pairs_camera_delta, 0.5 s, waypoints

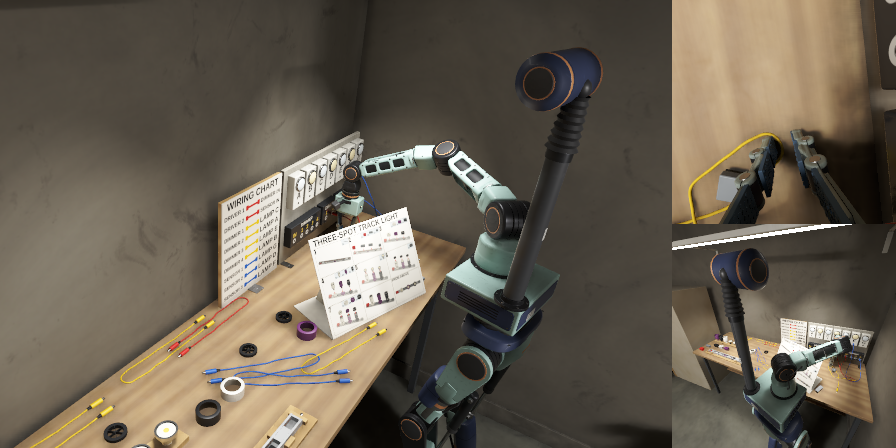R 28 60 2020, -13 89 43, -90 -29 32, 22. Base. Camera 1036, 10 -87 -48

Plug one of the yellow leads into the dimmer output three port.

position x=-2 y=+4 z=+3 rotation rx=+0.1 ry=+0.0 rz=+0.1 grip=-22 | base forward=+0 left=+0 turn_left=+0.0
